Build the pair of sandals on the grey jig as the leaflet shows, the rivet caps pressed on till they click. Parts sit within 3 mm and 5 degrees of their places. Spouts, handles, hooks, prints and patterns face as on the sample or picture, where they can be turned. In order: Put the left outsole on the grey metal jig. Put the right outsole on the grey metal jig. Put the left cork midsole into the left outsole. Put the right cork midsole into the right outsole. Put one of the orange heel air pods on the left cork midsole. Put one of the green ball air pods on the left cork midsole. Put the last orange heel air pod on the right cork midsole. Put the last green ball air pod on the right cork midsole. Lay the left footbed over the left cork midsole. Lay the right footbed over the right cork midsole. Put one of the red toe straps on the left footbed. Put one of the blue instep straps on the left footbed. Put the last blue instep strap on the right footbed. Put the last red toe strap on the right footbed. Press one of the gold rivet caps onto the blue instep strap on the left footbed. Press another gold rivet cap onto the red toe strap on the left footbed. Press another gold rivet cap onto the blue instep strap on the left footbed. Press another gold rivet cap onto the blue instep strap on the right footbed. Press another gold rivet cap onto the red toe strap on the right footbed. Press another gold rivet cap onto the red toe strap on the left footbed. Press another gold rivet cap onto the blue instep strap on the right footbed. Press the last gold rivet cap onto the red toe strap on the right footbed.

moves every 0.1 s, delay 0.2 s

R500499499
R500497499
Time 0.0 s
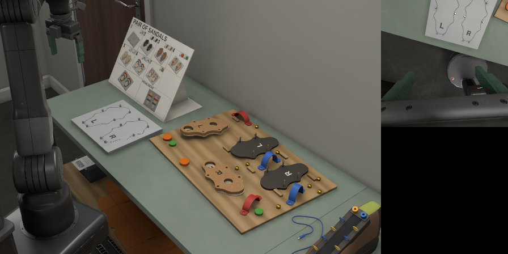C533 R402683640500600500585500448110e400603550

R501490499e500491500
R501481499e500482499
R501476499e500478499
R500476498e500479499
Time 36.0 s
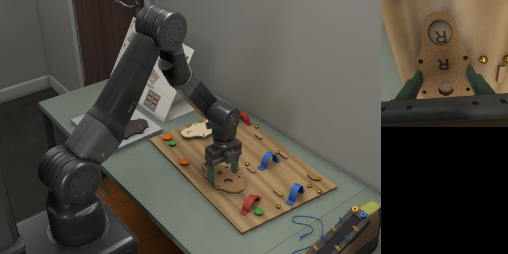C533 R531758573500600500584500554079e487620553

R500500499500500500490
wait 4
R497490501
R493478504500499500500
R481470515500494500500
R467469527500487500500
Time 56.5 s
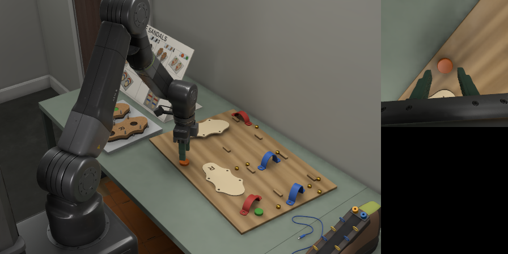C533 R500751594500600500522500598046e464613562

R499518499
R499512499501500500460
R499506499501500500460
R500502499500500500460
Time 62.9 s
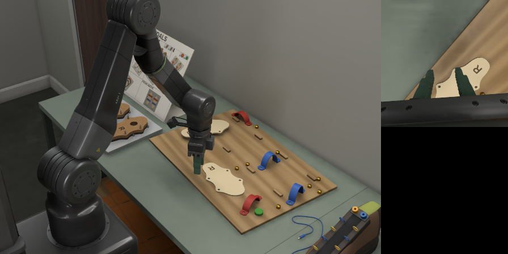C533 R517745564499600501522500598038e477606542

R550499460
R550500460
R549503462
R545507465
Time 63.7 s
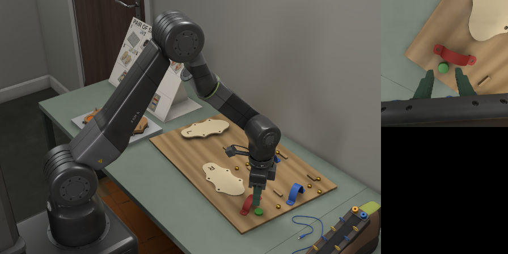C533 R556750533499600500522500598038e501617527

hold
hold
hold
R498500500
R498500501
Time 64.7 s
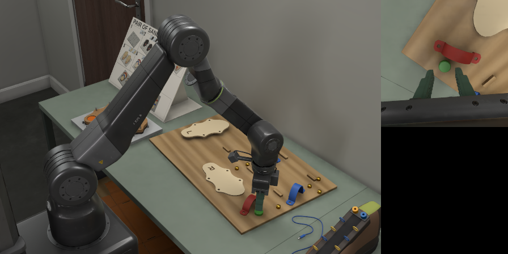C533 R556751534500600500522500598038e501617528

R499518500
R499518500
R499512500500500499462
R498506500
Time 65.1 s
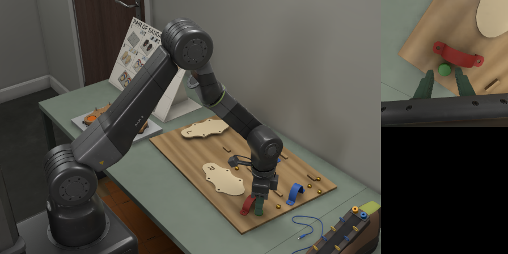C533 R556757534499600500522500598038e504621529

hold
R499500500
hold
hold
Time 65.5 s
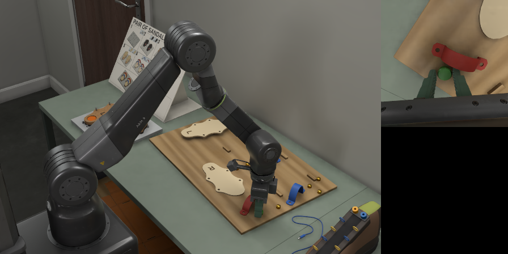C533 R556758534500600500522500598025e505622530

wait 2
R499489500
R498477500
R494468505
R488466513
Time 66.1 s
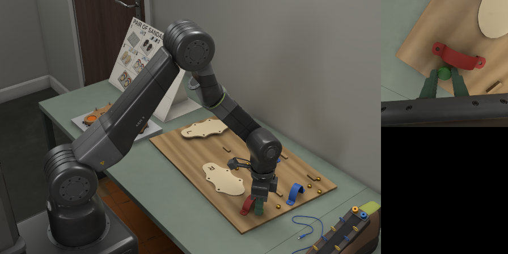C533 R556752534500600500522500598025e503619529

R476474527
R464486539
R458494546
R456497547
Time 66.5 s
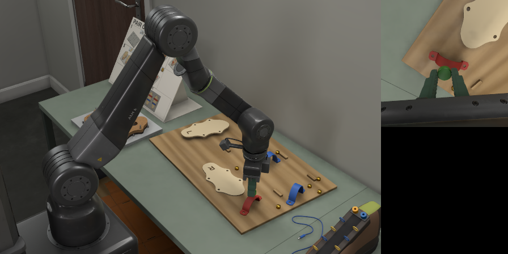C533 R546743545501600500522500598025e491611532

R456499546
R456499546
R457499546
R457499546
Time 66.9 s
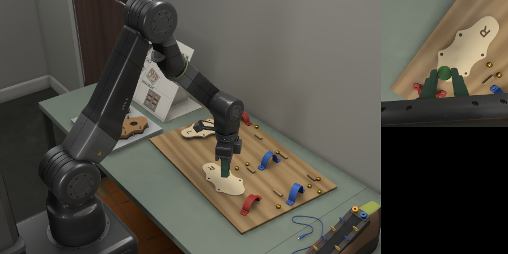C533 R527743565501600500522500598025e479608543

R457499547
R457499547
R457499546
R457499546
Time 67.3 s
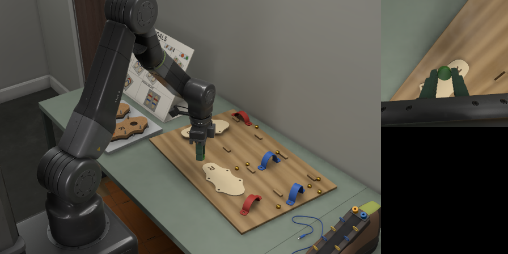C533 R508742586501600500522500598025e467608553

R457499546
R458500546
R458499546
R457499546
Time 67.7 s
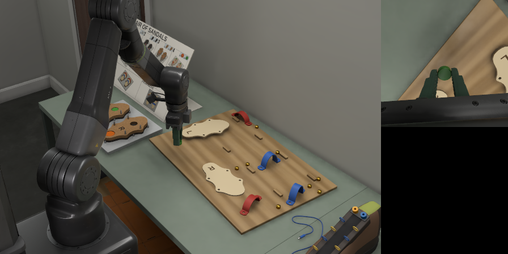C533 R490742606501600500522500598025e455610562

R457499546
R457499545
R458499545
R458500545
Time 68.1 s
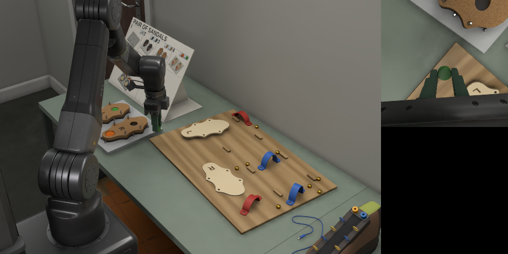C533 R471742627501600500522500598025e444615571

R461505542
R466512536
R479517522501500501500
R492519508
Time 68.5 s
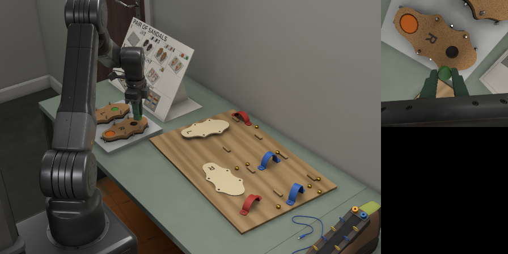C533 R452746647501600499522500598025e434623580

R499512500
hold
hold
hold
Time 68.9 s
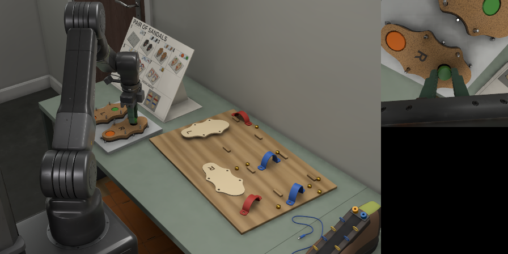C533 R452751648500600500522500598025e433627583

hold
R501499498
R501499497
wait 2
R500499499
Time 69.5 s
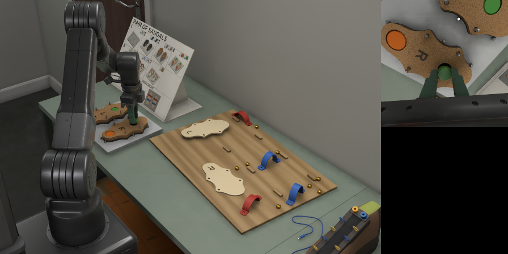C533 R452750647500600500522500598025e434627583

hold
R500501499
R499504499
R499505500
R499504500
R500503499
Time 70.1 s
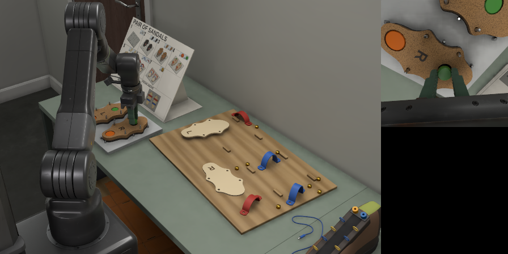C533 R452752648500600500522500598025e434628584

R500503498
R500502498500500500511
R500500499
hold
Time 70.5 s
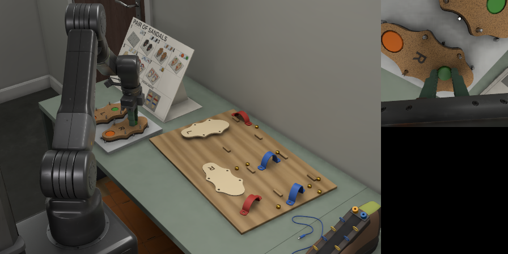C533 R452754648500600500522500598025e434629585

hold
hold
hold
hold
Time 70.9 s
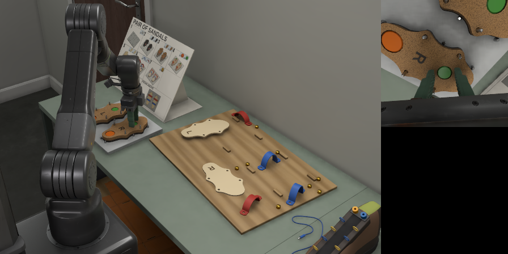C533 R452754648500600500522500598036e434629585

hold
R505488497500499500500
R513478495500498500500
R531477491500493500500
R547483487500488500540
R556489485500484500540
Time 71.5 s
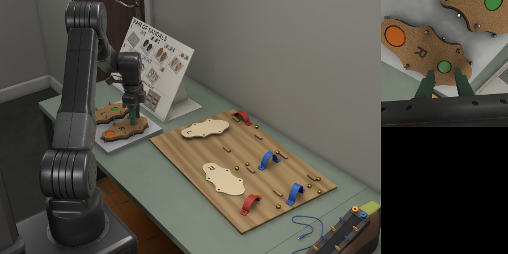C533 R456748647500600500519500598036e437625581

R558494484500482500540
R559497487500481500540
R559497491500480499533
R560498497500480499500
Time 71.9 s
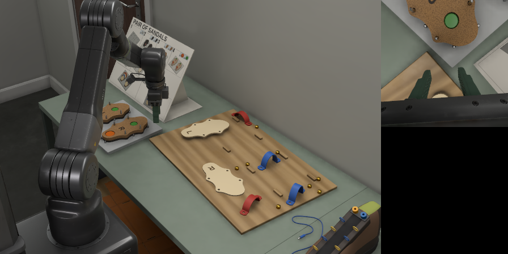C533 R484744640499600500491500600077e451624578

R559499503500481500500
R557503508500484500500
R551507510501488499500
R534513507501493499500
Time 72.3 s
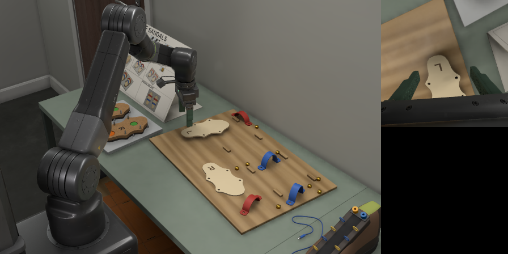C533 R507744641499600500466500594092e466632580

R516515503
R504510500500499500500
hold
hold
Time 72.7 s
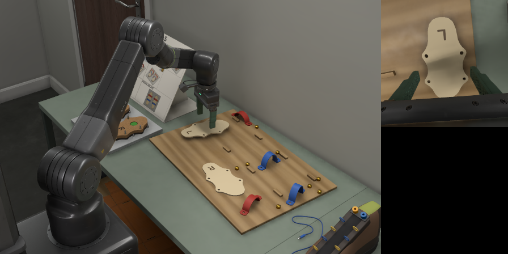C533 R519750644500600500457500591092e472640583

hold
hold
R499509500
R499517500
R500518499
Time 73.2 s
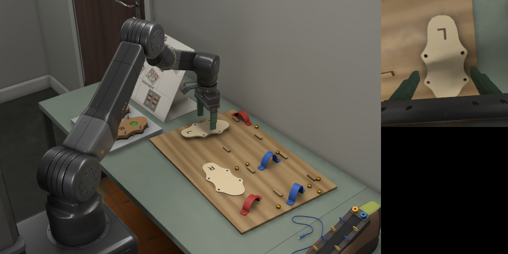C533 R519750644500600500457500590092e472641583

R500511499501500500460
R500506499501500500460
R500502499500500499460
hold
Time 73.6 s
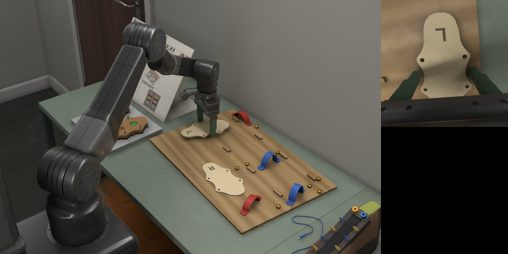C533 R519757644500600500457500590092e473644585

R499499498
R499499498500500500490
R500499499500500501490
R500499499500500500490
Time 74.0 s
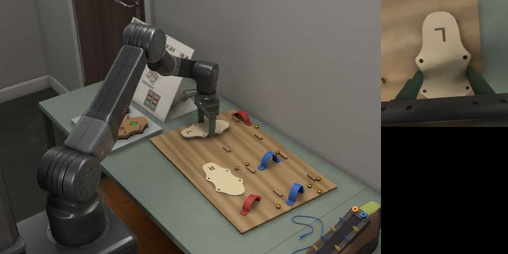C533 R519758644500600500457500590079e472644585

hold
hold
hold
R499489499
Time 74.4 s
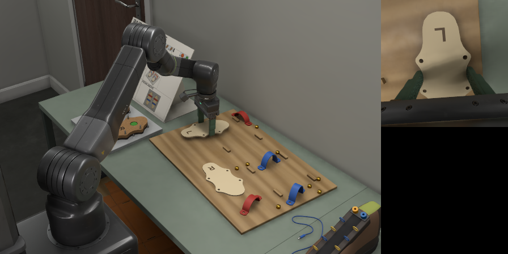C533 R519758644500600500457500590079e472644585

R495478498
R480469495
R464467491500499500500
R451473489500497500500
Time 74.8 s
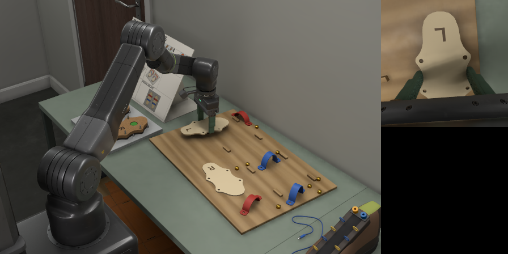C533 R515750643500600500457500590079e469638582

R444483488500496501500
R440490492500495501500
R439493497500495501500
R440494505500495500500
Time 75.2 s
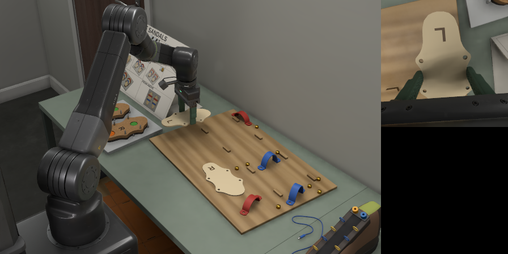C533 R495742639500600500453500588078e455624577

R441495512500495500500
R442497518500495501500
R443497523500495501500
R445498526500495500500
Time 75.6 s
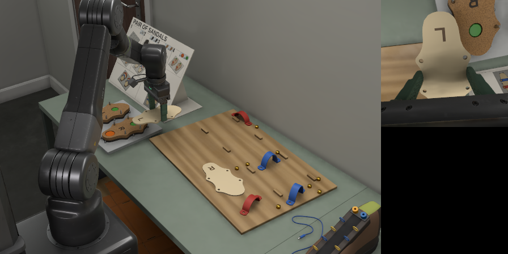C533 R466740644500600500446500584078e441621578

R446498528500496500500
R448499530501496501500
R449501531501496501500
R453506530500497500500
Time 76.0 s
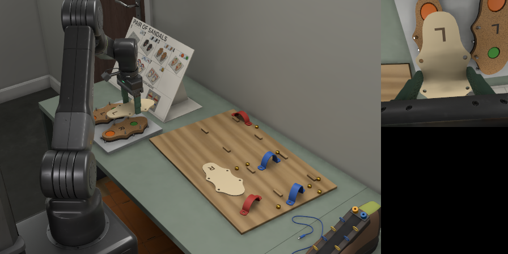C533 R442740657500600500440500580078e428627583

R460511526500498500500
R476517515
R491518505
R499511500
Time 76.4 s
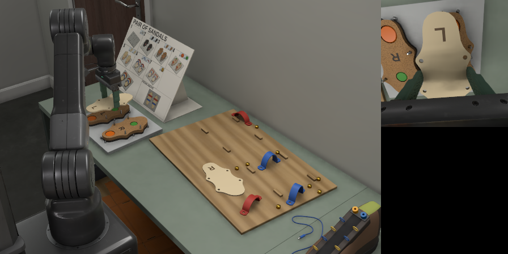C533 R426744668500600499437501578078e419637589

R500503499
hold
hold
R500502499
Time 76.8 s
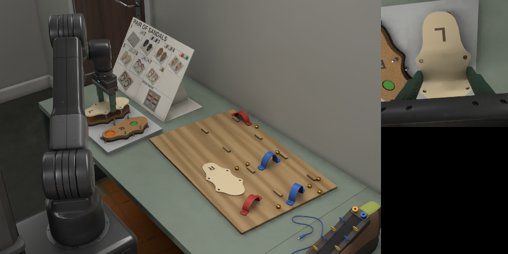C533 R425748668500600500438500578078e419639591

R500505499501499500500
R500506500
R500506500
R500507499
R500507499
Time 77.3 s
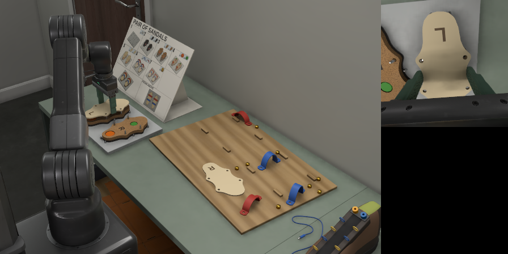C533 R425751668500600501437499578078e419640591

R500505499
R500503499500500499513
hold
hold
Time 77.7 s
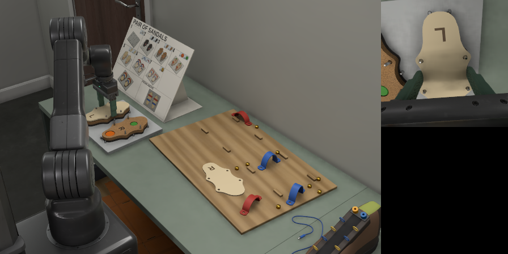C533 R425754669500600500437500578078e418642592

hold
hold
hold
R503488496
R509478491500501500500
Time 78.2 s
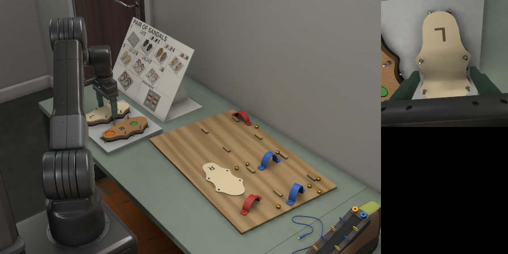C533 R425754669501600500437500578091e418642592

R523478477500504501500
R537486465500508501500
R545492458500514500500
R547497456500520500500
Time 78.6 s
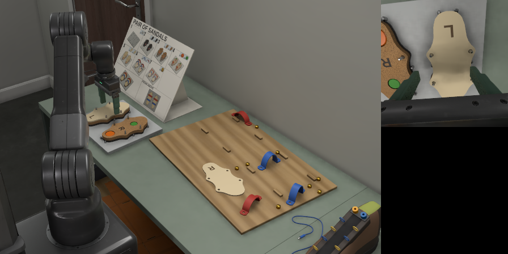C533 R435746660500600501442499581091e424631586

R547499456500523500500
R547500456500525500500
R547499456499526500500
R547499456499526500500
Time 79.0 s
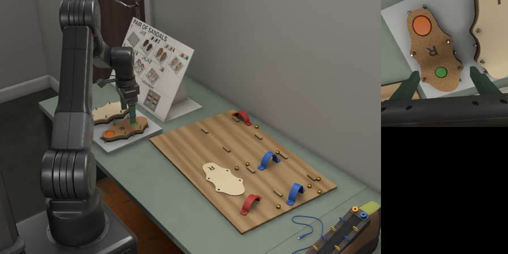C533 R455746641500600501472499596091e435621578

R547499456500526499500
R547499456500526499500
R547499456499526500500
R547499456499526500500
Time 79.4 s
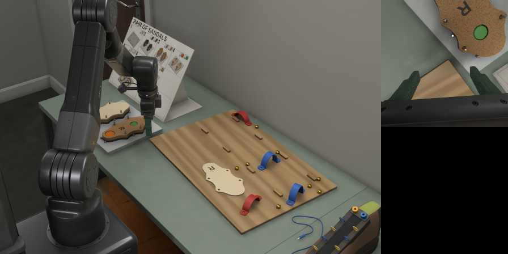C533 R474746625500600501507499600091e447615571

R547500456500526500500
R547499456500526500500
R548499455499526500500
R547499456499525499500
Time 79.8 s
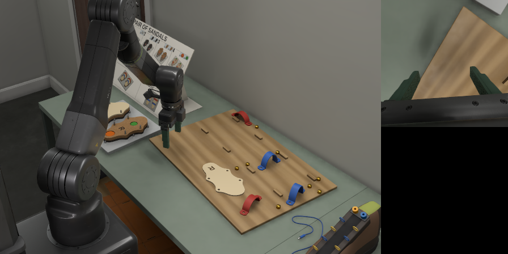C533 R494746606499600501545500589091e461612563

R547500456500524499500
R547500456500522500500
R546503457500517500500
R542508461499511499500
